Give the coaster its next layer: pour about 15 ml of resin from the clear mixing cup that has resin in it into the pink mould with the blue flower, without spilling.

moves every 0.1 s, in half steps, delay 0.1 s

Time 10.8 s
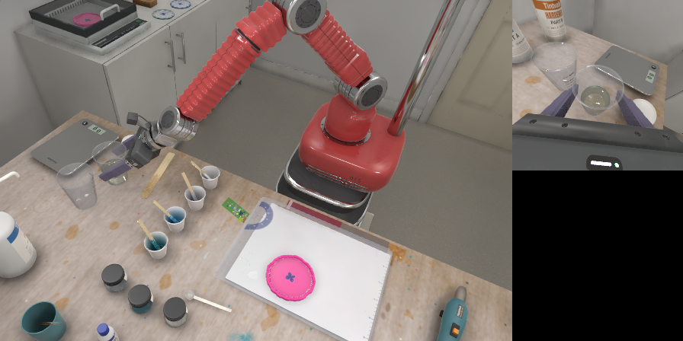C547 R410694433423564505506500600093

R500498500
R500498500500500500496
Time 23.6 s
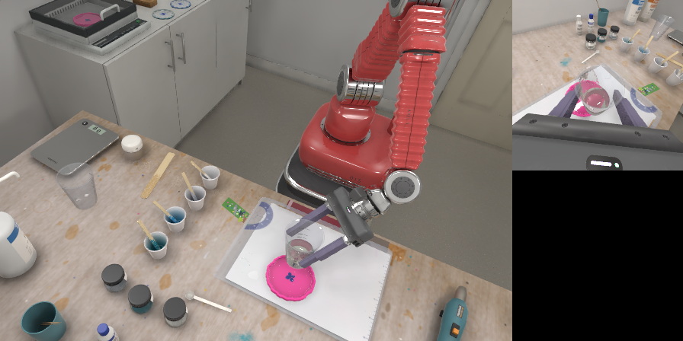C547 R540686364427565479472499596077

R500496500
hold
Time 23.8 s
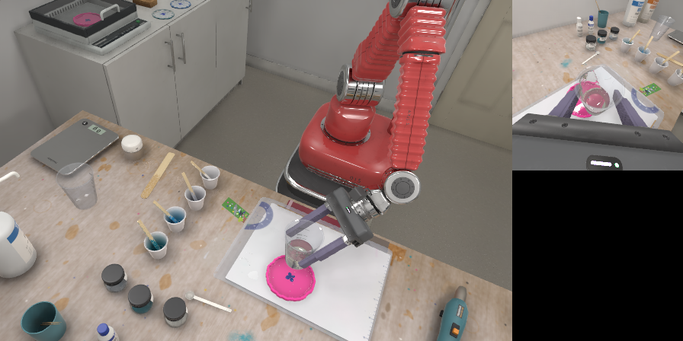C547 R540686364426564478472500596077

hold
hold
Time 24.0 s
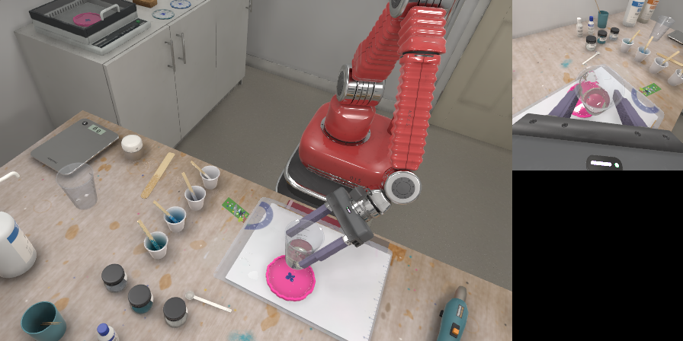C547 R540686364426564478472500596077

hold
hold
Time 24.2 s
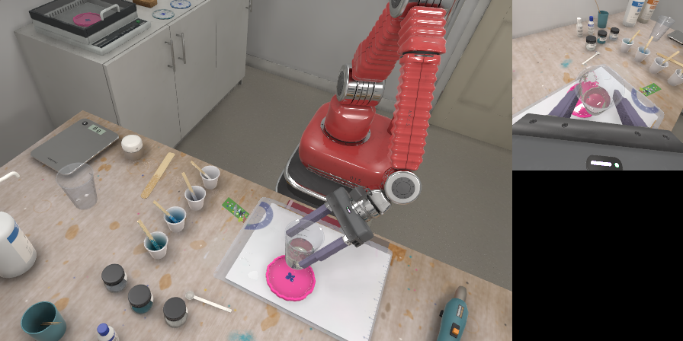C547 R540686364426564478472500596077

hold
hold
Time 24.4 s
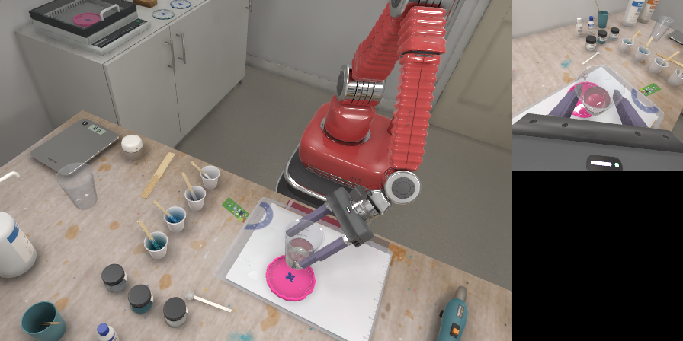C547 R540686364426564478472500596077

hold
R501496504506500499500
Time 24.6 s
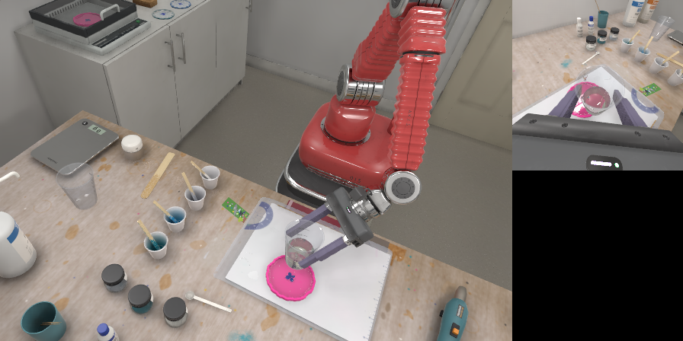C547 R540686364426564478472500596077

R502494508511500496500
R504494511519500492500
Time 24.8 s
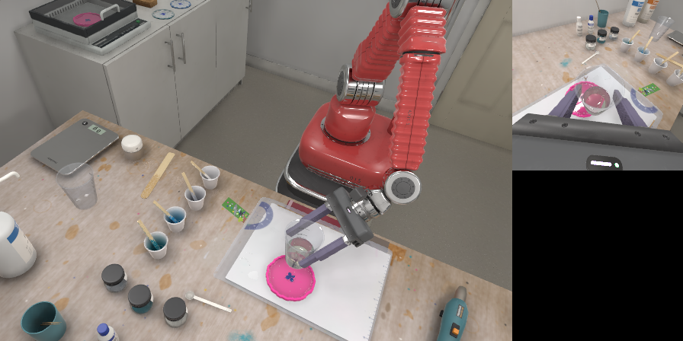C547 R540686364427565480472497596077

R505492513525500491500
R505494513527500490500
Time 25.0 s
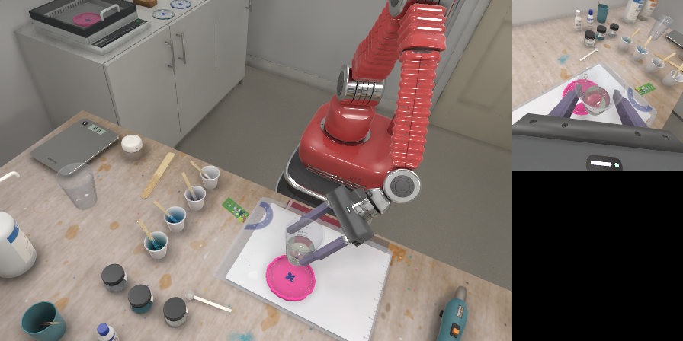C547 R541686365429569485472491595077

R504494511527500490500
R504496511526500489500
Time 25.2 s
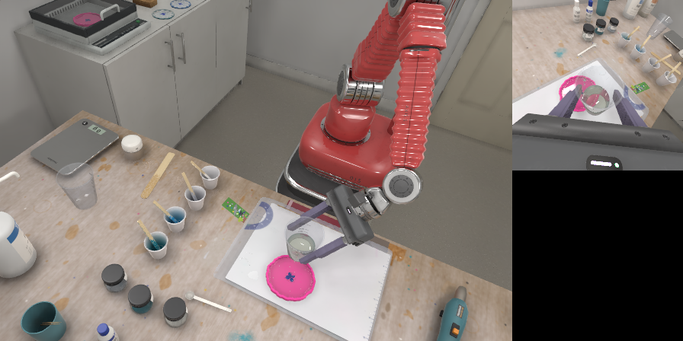C547 R541685367431572492471483594077

R504496511528500488500
R504496511529500490500
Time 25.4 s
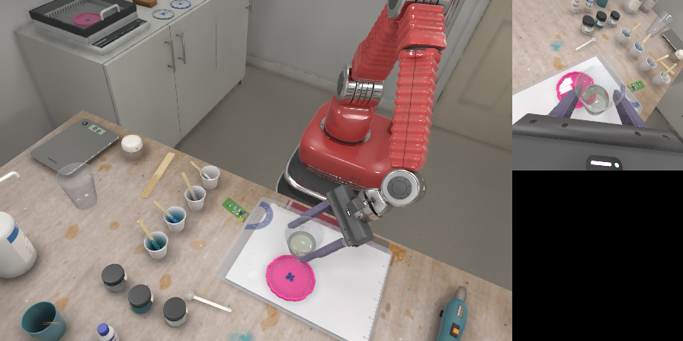C547 R542685368435576499470475592077

R504498511527500490500
R504500509527500490500
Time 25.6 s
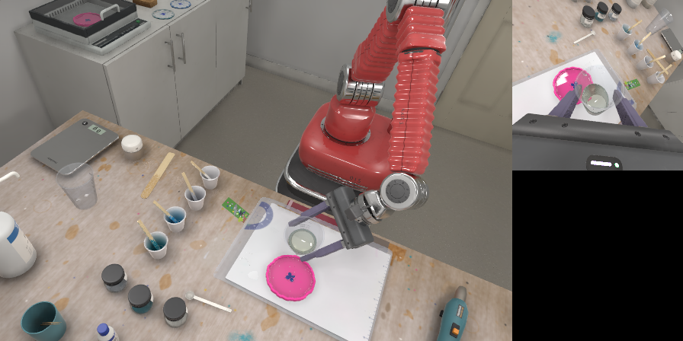C547 R542685369438578508469466589077

R504500509527500490500
R504500507529500490500
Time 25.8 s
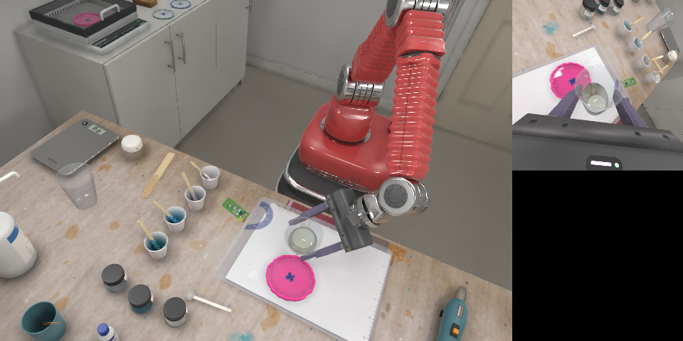C547 R543685370441579515467459585077

R502500508526500489500
R501502506526502489500
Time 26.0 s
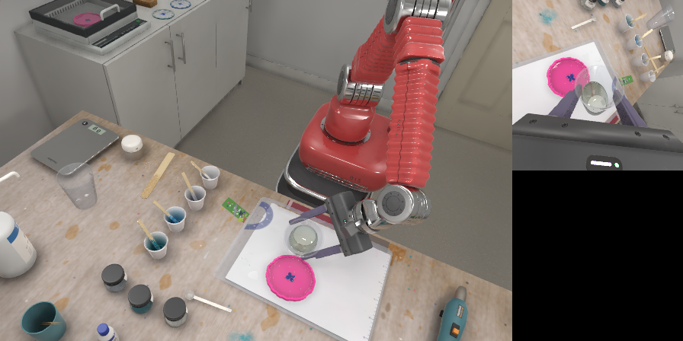C547 R543686371444579523466452581077

R501502506527500490500
R501502504529500490500
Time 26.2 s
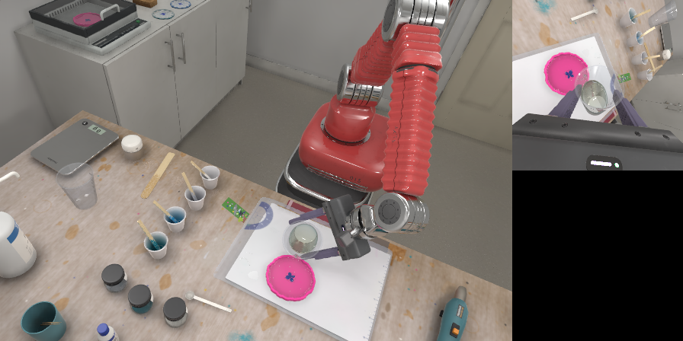C547 R543686371447579531464446576077

R501502504527500490500
R501504504527500490500
